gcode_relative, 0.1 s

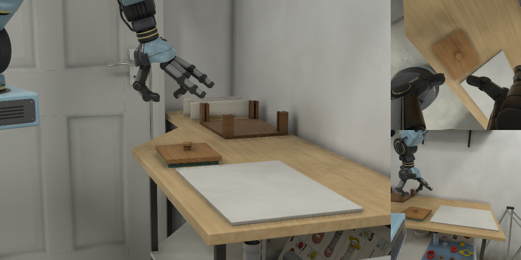R 568 -65 186, 30 -2 -95, 55 -81 19, 44, tips 0 -35 158, 30 125 156, 0 32 160, -30 118 163. Camera -337 -1555 438, 55 81 -19, 83 -56 -1

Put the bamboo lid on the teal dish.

G91 G1 X-5.9 Y1.0 Z0.3 A0.0 B0.0 C0.0 S44.0
M100 (ring) 0.0 1.3 -0.6
